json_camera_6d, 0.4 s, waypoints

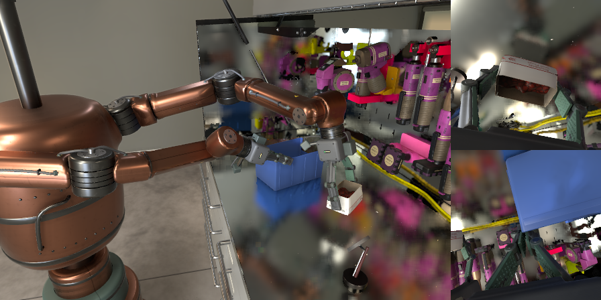R 210 34 1009, 82 22 53, -44 -36 82, 2. L 342 133 844, 25 95 20, 68 -32 66, 103. Camera 558, -4 -92 -40
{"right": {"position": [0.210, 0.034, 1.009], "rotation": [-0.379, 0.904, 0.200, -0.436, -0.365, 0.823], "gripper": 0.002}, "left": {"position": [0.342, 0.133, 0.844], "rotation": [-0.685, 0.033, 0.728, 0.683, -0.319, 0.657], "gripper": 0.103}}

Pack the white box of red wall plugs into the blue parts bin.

{"right": {"position": [0.209, 0.035, 1.010], "rotation": [-0.378, 0.904, 0.199, -0.436, -0.364, 0.823], "gripper": 0.000}, "left": {"position": [0.320, 0.002, 0.930], "rotation": [-0.566, -0.006, 0.824, 0.793, -0.276, 0.543], "gripper": 0.097}}
